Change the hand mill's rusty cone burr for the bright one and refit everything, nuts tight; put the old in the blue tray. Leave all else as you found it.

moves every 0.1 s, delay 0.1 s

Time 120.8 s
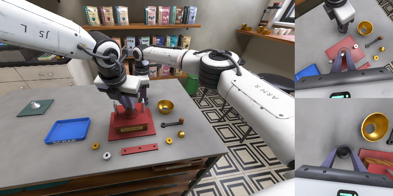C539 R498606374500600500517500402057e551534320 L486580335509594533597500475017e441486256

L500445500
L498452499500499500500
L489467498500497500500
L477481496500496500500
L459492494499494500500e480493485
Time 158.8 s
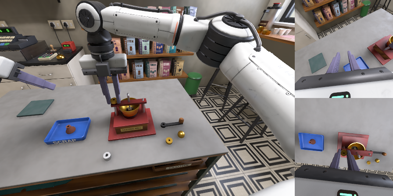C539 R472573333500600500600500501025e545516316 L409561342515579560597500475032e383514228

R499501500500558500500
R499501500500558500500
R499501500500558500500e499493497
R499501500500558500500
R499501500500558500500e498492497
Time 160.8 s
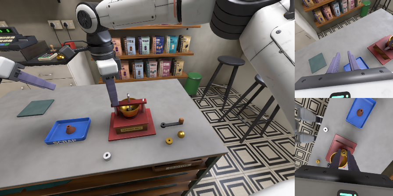C539 R472574333500600500457500590025e542499307 L409562342515579560597500475032e383514229

hold
hold
R500499500500496500500
R500499500500475500500
R499499500500453500500e503507505
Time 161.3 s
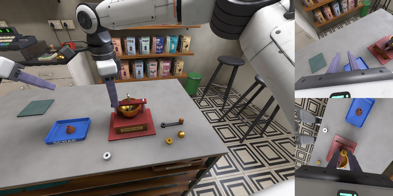C539 R472574333500600500456500590035e542499307 L409562342515579560597500475032e383514228

R500500500500444500500
R500500500500443500500
R500500500500442500500e503510506
R500500500500442500500
R500500499500442500500e502507504
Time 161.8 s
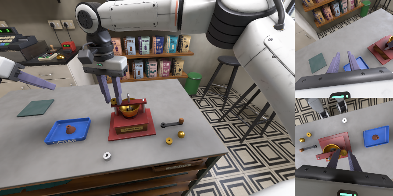C539 R472573333500600500401500511035e544504310 L409562342515579560597500475032e383514228

R500500500500442500500
R500500500500443500500
R500500501500443500500e500508504
R500500500500442499500
R500500500500442500500e499507503
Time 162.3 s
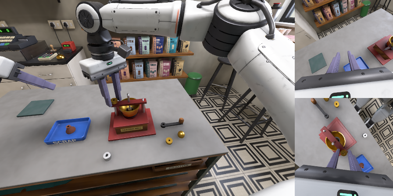C539 R472573333500600500446500416035e545509313 L409561342515579560597500475032e383514228

R500501500500442500500
R500500500500442500500e500507503
R500500500500442500500
R500500500500443500500e500505502
R500500500500443500500
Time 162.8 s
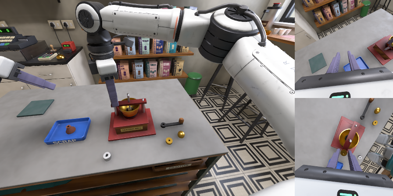C539 R472573333500600500551500414035e545513315 L409561342515579560597500475032e383514228

R500500499500442500500
R500501500500442500500e500504501
R500500501500442500500
R500499500500442500500
R500500500500446500465e501504501
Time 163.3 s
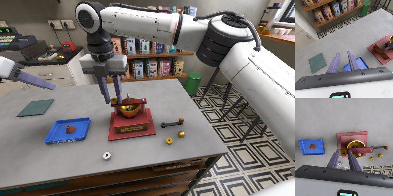C539 R472573333500600500600500496035e544516316 L409562342515579560597500475032e383514228

R500500500500467501500
R500500500500489501500
hold
hold
hold
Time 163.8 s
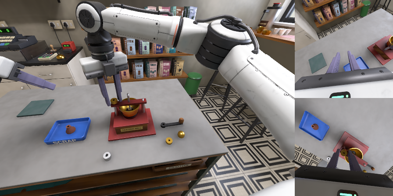C539 R472573333500600500583500556035e545517316 L409561342515579560597500475032e383514228

hold
hold
R500500500500504500500
R500501500500525500500
R500501500500547500500
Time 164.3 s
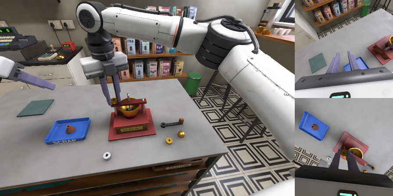C539 R472573333500600500584500554025e545517316 L409561342515579560597500475032e383514228

R500501500500556499500e499495498
R500501500500557499500
R500501500500557500500e499493498
R500501500500558500500
R500501500500558500500e499494498
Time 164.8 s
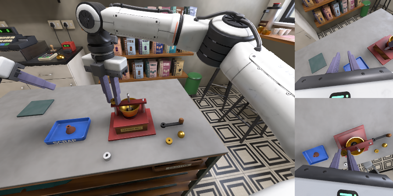C539 R472573333500600500591500458025e545515315 L409562342515579560597500475032e383514228

R500501500500558500500
R500501500500558500500e499492497
R499501500500558500500
R499501500500558500500e498493497
R500501500500557500500
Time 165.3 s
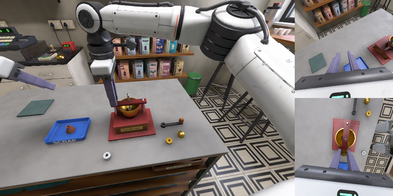C539 R472573333500600500502500400025e545511314 L409561342515579560597500475032e383514229

R500501500500557500500e499492496
R500501500500558500500
R499501500500558500500e498492496
R500502500500558500500
R500502500500558500500e498490495
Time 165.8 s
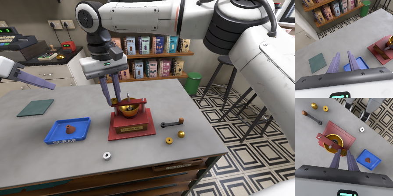C539 R472573333500600500417500444025e544507312 L409561342515579560597500475032e383514228

R500502500500558500500
R500502500500558500500e498490494
R500502500500558500500
R500502500500558500500e497490493
R500502500500553500510
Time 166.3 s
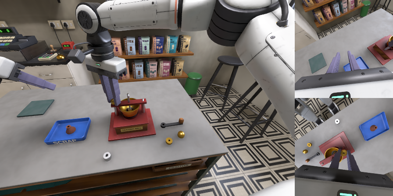C539 R472574333500600500419500558025e543502309 L409562342515579560597500475032e383514229

R500501500500533500500
hold
hold
R500500500500500500500
hold
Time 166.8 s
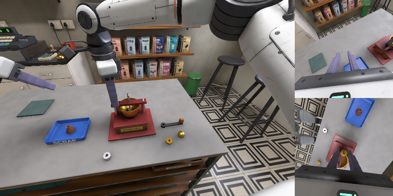C539 R472574333500600500458500591035e543499307 L409562342515579560597500475032e383514228

hold
R500500500500475500500
R500499500500451500500e503507505
R500500500500443500500
R500500500500442500500e503509506
R500500500500442500500
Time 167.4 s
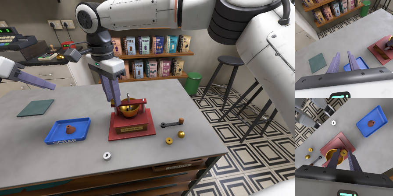C539 R472574333500600500415500552035e543502309 L409562342515579560597500475032e383514228

R500499500500442500500e502509505
R500500500500442500500
R500500500500443500500e501508504
R500501500500443500500
R500500500500442500500e500508504
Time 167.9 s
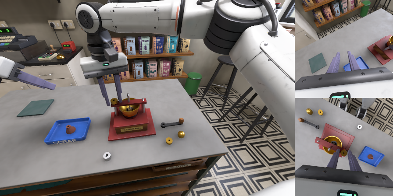C539 R472573333500600500410500457035e545507312 L409562342515579560597500475032e383514228

R500500500500442500500
R499500500500442500500e500507503
R500501500500442500500
R500500500500442500500e500506502
R500500500500443500500
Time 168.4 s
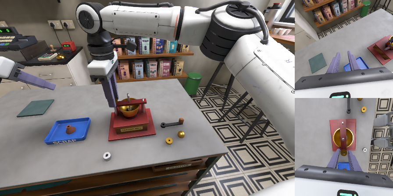C539 R472574333500600500510500400035e545512314 L409562342515579560597500475032e383514228

R499500500501443500500
R500500500501442500500e500505502
R501500500500442500500
R500500500500442500500e499505502
R500501500500442500500
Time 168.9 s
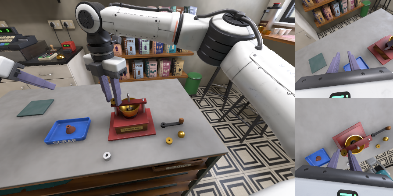C539 R472573333500600500593500464035e545516316 L409561342515579560597500475032e383514228

R500500500500442500500e500504501
R500500500500447500465
R500500500500467500500
R500500500
hold
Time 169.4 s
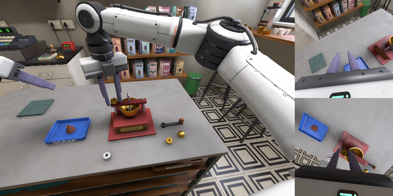C539 R472573333500600500584500555035e545518316 L409561342515579560597500475032e383514228

R500500500500500500500
hold
R500500500500504500500
R500501500500524500500
R500501500500546500500e500495499
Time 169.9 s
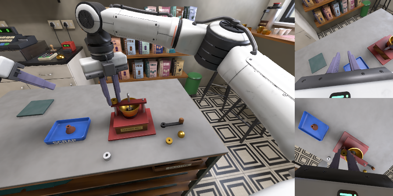C539 R472573333500600500584500554025e545518316 L409561342515579560597500475032e383514228

R500501500500556500500
R500501500500558500500e501493498
R500501500500558500500
R500501500500558500500
R500501500500558500500e500493498
